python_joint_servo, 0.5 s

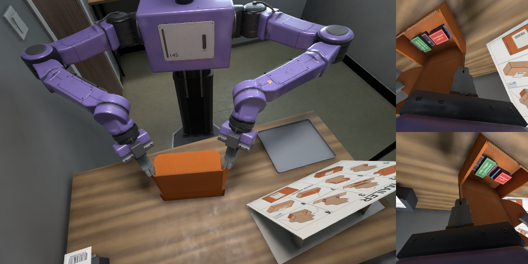R joints 97 50 84 106 -78 -71 40, 578 -134 1016, 41 27 -87, -61 79 -4, 2. L joints 97 47 84 108 -83 -74 54, 566 111 1016, 44 -23 -87, 53 84 4, 2. Torso joints 771. Base. Camera 839 37 1579, -57 -2 -82, 3 100 -5
right.servo_j([1.690, 0.871, 1.460, 1.844, -1.370, -1.244, 0.698])
right.gripper.move(0.002)
left.servo_j([1.688, 0.819, 1.466, 1.891, -1.444, -1.296, 0.934])
left.gripper.move(0.002)
torso.move(0.771)
base.move(0.000, 0.000, 0.000)

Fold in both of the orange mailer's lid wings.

right.servo_j([1.744, 0.751, 1.395, 1.848, -1.510, -1.356, 1.312])
right.gripper.move(0.000)
left.servo_j([1.759, 0.670, 1.386, 1.851, -1.513, -1.433, 1.512])
left.gripper.move(0.000)
